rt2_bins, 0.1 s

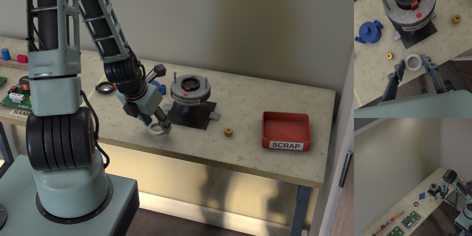R 446 -15 44, 40 -11 -91, -27 -96 0, 53. Base. Camera -527 -402 944, 72 24 -64, 30 -95 -2

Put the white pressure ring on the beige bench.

0 127 128 124 128 128 129 172 128 128 128
